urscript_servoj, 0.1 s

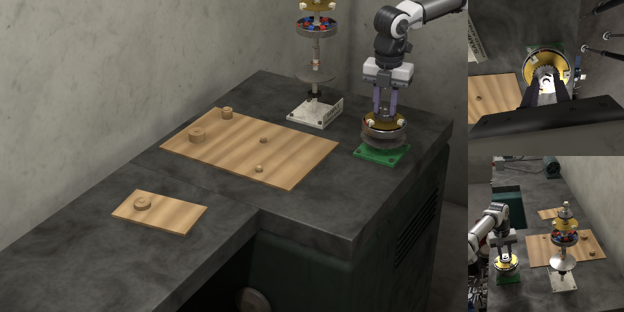R joints 94 108 -78 134 -69 86 147, 541 -129 985, 0 0 -100, -96 27 0, 28. Torso joints 623. Base. Camera 604 1522 1856, 16 -84 -52, -99 -17 -3
servoj([1.6449, 1.8895, -1.3589, 2.3469, -1.1988, 1.4978, 2.5676])
rq_move(189)
set_torso([0.623])
set_base([0.000, 0.000, 0.0000])

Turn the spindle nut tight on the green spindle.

servoj([1.6451, 1.8892, -1.3565, 2.3471, -1.2012, 1.4984, 2.5621])
rq_move(175)
